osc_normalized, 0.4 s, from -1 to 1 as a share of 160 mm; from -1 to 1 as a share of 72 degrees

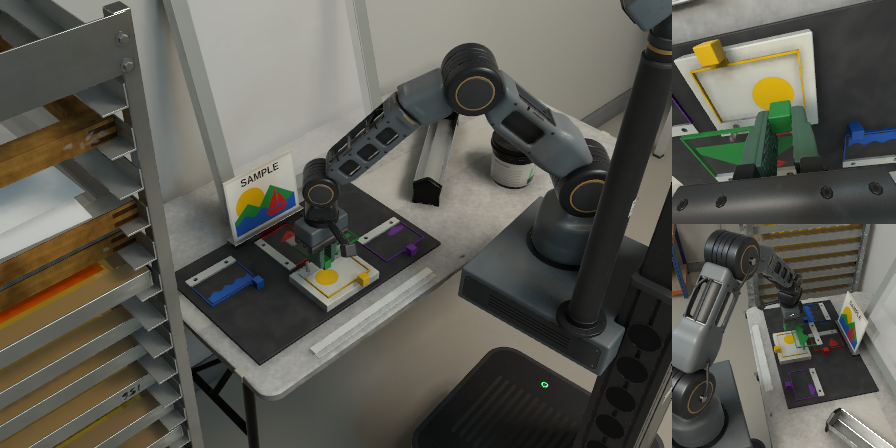R 428 323 100, 0 -1 -100, 12 99 -1, 17. Base. Camera -363 1212 1206, 49 -58 -65, -76 -65 1

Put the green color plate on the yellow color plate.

[-0.113, 0.040, -0.005, 0.005, -0.004, 0.004, 1.00, 0.000, 0.000, 0.000]
